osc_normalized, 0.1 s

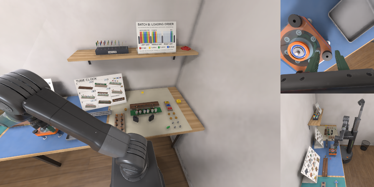R 326 551 109, 0 0 -100, -57 -82 0, 39. Base. Head -9 41. Camera -86 -9 723, 74 -11 -66, -15 -99 0

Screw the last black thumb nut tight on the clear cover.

[0.000, 0.000, 0.000, -0.002, 0.000, 0.191, 0.29, 0.000, 0.000, 0.000, 0.000, 0.000]
